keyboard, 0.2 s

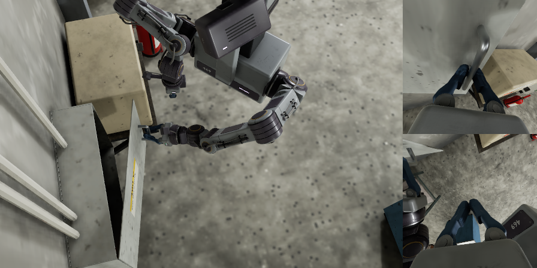R -74 1380 694, -2 100 -1, -11 1 99, 0. L -158 1434 563, -95 28 15, 16 1 99, 5. Base. Camera 2731, 2 93 36, 100 -2 0

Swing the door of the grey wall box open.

R> a18 f6 s16 k2 q3 j5 L> d46 s10 e2 l1 z2
